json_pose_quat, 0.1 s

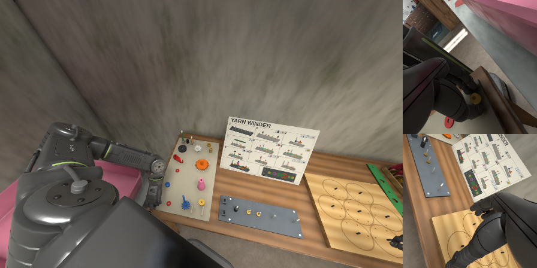R 399 -462 209, 0 0 -100, 58 82 0, 81, tips 13 -10 103, 18 89 104, 3 90 105, -11 90 102, -24 88 86. L 204 337 20, 0 0 -100, 94 34 0, 25, tips 12 -21 105, 20 -58 105, 5 -58 105, -8 -34 55, -18 -33 50. Base. Camera 122 39 700, 61 34 -72, 49 -87 0
{"right": {"position": [0.399, -0.462, 0.209], "rotation": [0.002, -0.303, -0.953, 0.000], "gripper": 0.081, "thumb": [0.013, -0.010, 0.103], "index": [0.018, 0.089, 0.104], "middle": [0.003, 0.090, 0.105], "ring": [-0.011, 0.090, 0.102], "little": [-0.024, 0.088, 0.086]}, "left": {"position": [0.204, 0.337, 0.020], "rotation": [0.001, 0.574, 0.819, 0.000], "gripper": 0.025, "thumb": [0.012, -0.021, 0.105], "index": [0.020, -0.058, 0.105], "middle": [0.005, -0.058, 0.105], "ring": [-0.008, -0.034, 0.055], "little": [-0.018, -0.033, 0.050]}, "base": [0.000, 0.000, 0.000]}

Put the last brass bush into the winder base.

{"left": {"position": [0.205, 0.336, 0.020], "rotation": [0.001, 0.574, 0.819, -0.001], "gripper": 0.016, "thumb": [0.012, -0.025, 0.104], "index": [0.020, -0.054, 0.105], "middle": [0.005, -0.053, 0.105], "ring": [-0.008, -0.034, 0.054], "little": [-0.017, -0.033, 0.050]}}
